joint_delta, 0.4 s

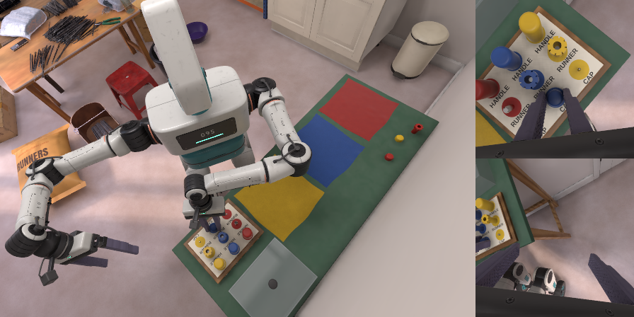R joints 112 85 -87 101 -67 96 -153, 410 -396 910, 20 35 -92, -6 -93 -37, 128. L joints 98 0 -87 96 -95 90 -98, 402 -95 816, 24 -6 -97, -26 -97 -1, 32. Torso joints 182. Base. Camera 624 16 1702, -45 6 -89, 32 94 -10

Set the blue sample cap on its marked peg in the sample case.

L508499508499509507499514 B500500500
